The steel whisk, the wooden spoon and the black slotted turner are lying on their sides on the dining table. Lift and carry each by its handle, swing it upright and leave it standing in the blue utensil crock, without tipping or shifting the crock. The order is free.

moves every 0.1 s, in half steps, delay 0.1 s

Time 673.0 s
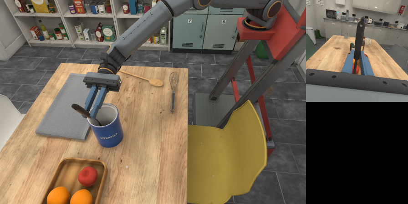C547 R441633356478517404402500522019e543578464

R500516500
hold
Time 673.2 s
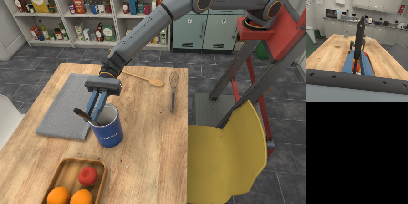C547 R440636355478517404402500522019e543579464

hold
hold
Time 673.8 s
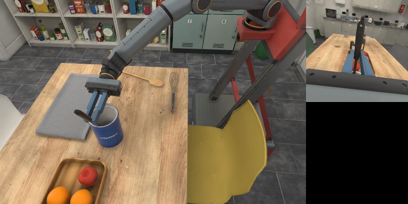C547 R440636355478517404403500522019e543579464

hold
hold
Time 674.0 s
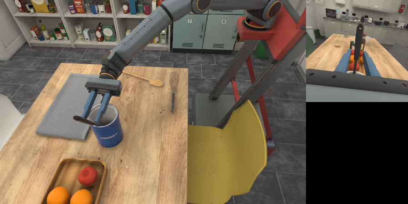C547 R440636355478517404403500522048e543579464

hold
hold
R504492512
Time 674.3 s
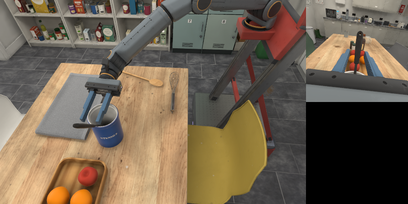C547 R440636355478517404403500522048e543579464

R511480532503500499500
R522478553511498497500
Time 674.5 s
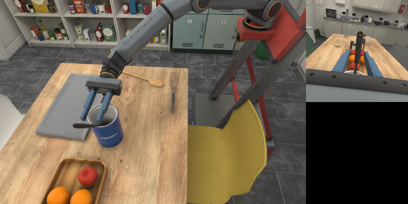C547 R441634359478518404403500522048e544575465

R534494563522496495500
R542510563531496491500
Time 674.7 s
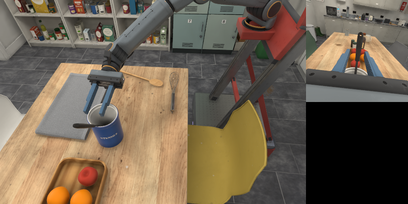C547 R445633366479525405402500521048e546566469

R546520556536496491500
R550524549536496491500
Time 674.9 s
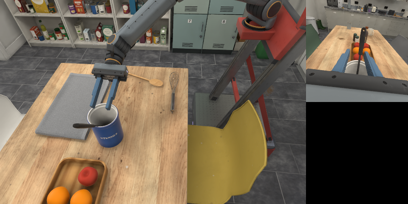C547 R450635372481538409402500520048e549558471

R555526545537496489500
R559528542538494491500
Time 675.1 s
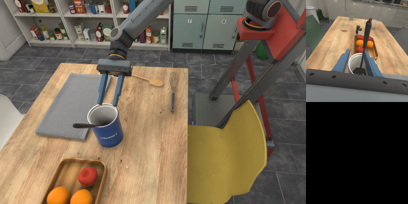C547 R455637377484550415402501519048e553552472

R562528540537494492500
R565528539537496492500
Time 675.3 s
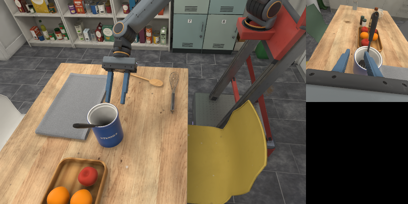C547 R462640381487561422402501518048e557546473

R568528539537496492500
R570532540537496492500
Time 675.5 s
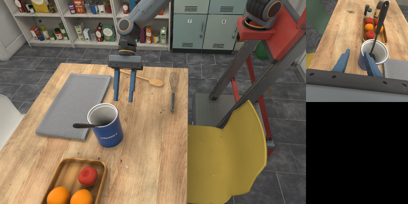C547 R469643386489571431401501517048e561541473

R568532541537496492500
R571532541537496492500
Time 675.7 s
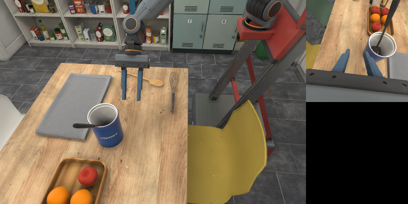C547 R477647390491580441401501516048e565537472

R571534541537496492500
R573534542537496492500
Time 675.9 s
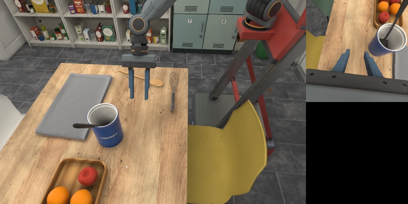C547 R484650395494587452401501515048e569534471

R572536543537496492500
R573536542536498494500
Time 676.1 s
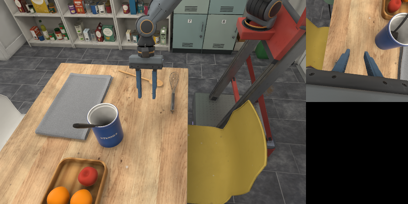C547 R492654400497593464401502514048e572532470

R572540543538498495500
R574542544538496495500
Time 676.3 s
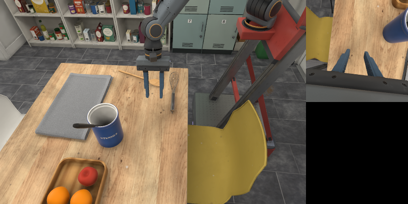C547 R500659404498597477401501514048e575531468

R574546544537498497500
R572554543535498496500
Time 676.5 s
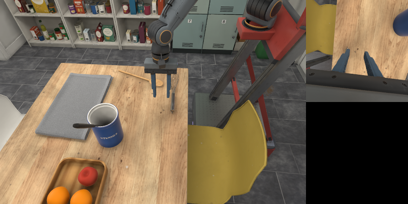C547 R508664409499600490401501513048e577530465

R564564541533498496500
R548566533525498497500
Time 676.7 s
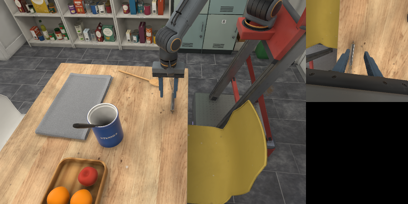C547 R515671414501600503401500512048e578532461

R527558521513498498500
R512542512505500499500
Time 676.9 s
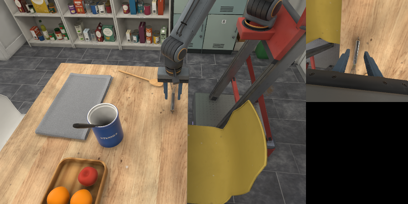C547 R518677416501600508401500512048e577534459

hold
hold
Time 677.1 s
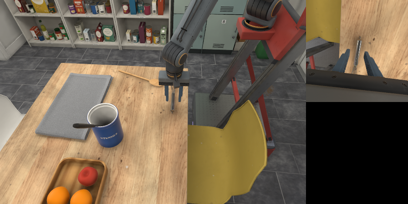C547 R519680417501600509401500512048e576535458

hold
R500500500
R499510502
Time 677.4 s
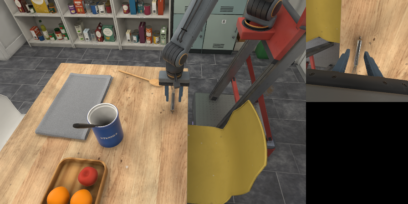C547 R519679417501600509401500512048e576535458

R498524503
R498534503
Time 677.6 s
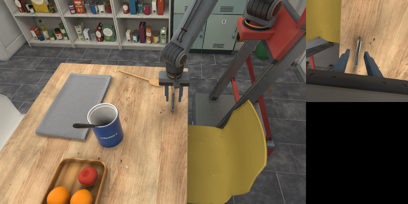C547 R518681417501600509401500512048e575536457

R497538505
R499536506502500501500
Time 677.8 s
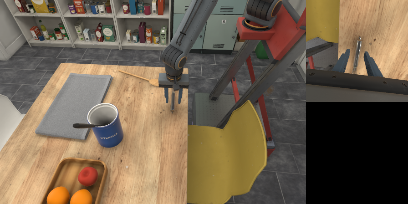C547 R518685417501600509401500512048e573539456

R500528504
R501516503
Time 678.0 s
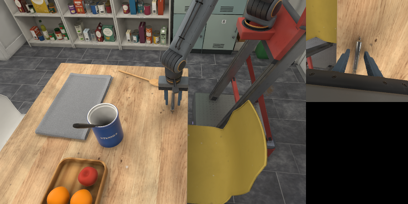C547 R518689418501600510401500512048e572540455

R499506502
hold
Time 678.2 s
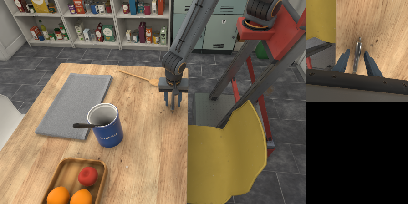C547 R518690418501599510401500512048e572541455

R500500500
hold
R500500500500500500460
R500500500500500500460
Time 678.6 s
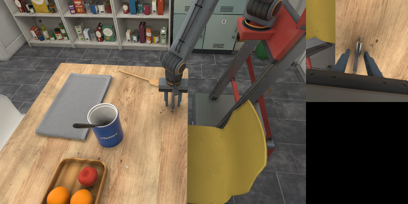C547 R518690418501600510401500512048e572541455

R500500500500500500460
hold
hold
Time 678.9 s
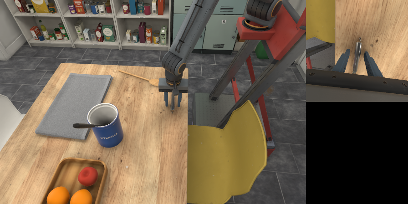C547 R518691418501599510401500512032e572541455

R500498500500500500468
hold
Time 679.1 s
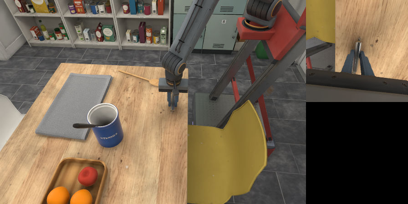C547 R518690418501600510401500512020e572541455

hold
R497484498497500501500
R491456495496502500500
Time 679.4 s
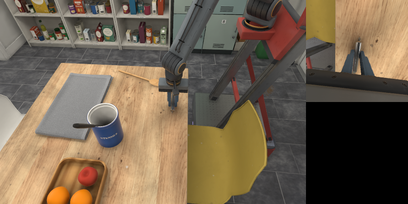C547 R518690418501600510401500512019e572540456

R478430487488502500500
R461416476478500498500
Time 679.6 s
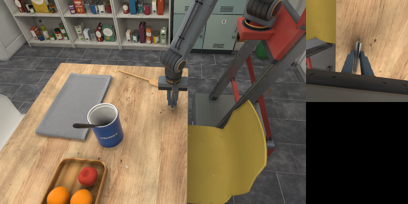C547 R517684417501600507401500513021e574536459

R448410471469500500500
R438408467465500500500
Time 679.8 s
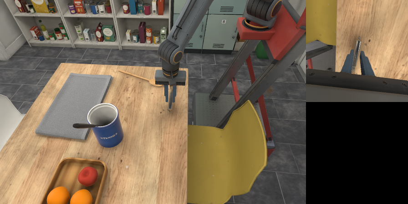C547 R512674414501600497401502512004e575533464

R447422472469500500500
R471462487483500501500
